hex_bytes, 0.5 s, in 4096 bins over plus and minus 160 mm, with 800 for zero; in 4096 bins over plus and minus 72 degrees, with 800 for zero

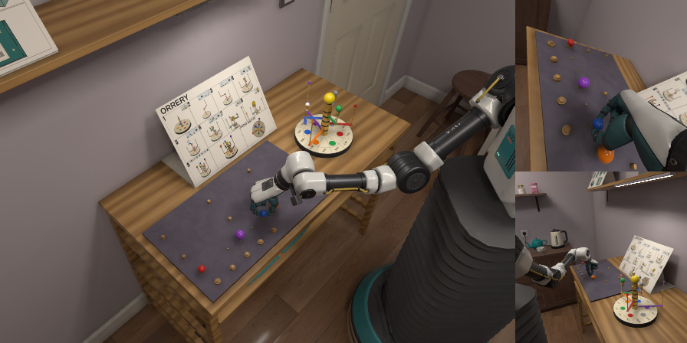R 20 1056 770, 0 100 0, -100 0 -3, 10, tips 15 28 124, 16 63 125, 7 44 65, -10 41 57, -21 41 52. Base. Camera 1902, 0 75 67, 100 0 0

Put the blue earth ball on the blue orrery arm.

59E6F548F7FD7F6794FFF8008008008008008008018077F37FA80B7F2800800800800800800
